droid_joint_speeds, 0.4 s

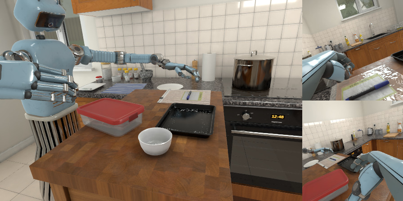R joints 35 67 24 64 114 -109 -2, 449 -394 230, -41 65 -65, 84 54 0, 108, tips 16 23 126, 25 155 127, 7 155 127, -11 156 122, -28 156 103. L joints 48 71 -40 81 81 -26 20, 697 315 77, 20 -36 -91, -97 4 -23, 22, tips 24 -116 100, 25 -155 127, 5 -154 128, -12 -156 122, -28 -156 103. Torso joints 389. Camera 847 -725 339, -31 89 -33, 95 31 -6

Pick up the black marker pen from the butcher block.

[0.00, 0.00, 0.00, 0.00, 0.00, 0.00, 0.00, 0.00, 0.000, 0.000, 0.000, 0.000, 0.000, 0.000, 0.000, 0.000, 0.000, 0.000, 0.000, 0.000, 0.000, 0.000, 0.000, -0.04, -0.03, -0.03, 0.01, -0.36, 0.06, 0.32, 0.79, 0.000, 0.000, 0.000, 0.000, 0.000, 0.000, 0.000, 0.000, 0.000, 0.000, 0.000, 0.000, 0.000, 0.000, 0.000, 0.000]
